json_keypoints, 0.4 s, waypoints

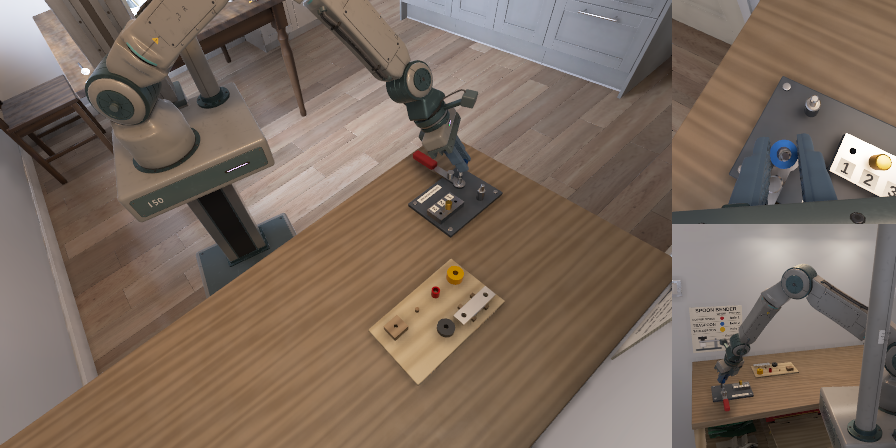R 413 589 85, 39 38 -84, 70 -72 0, 20. Camera 868 159 675, -60 15 -79, 42 89 -16
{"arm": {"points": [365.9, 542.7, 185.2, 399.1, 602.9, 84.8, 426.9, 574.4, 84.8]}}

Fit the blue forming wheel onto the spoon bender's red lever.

{"arm": {"points": [366.3, 541.9, 176.6, 406.2, 595.2, 76.2, 420.5, 580.6, 76.2]}}
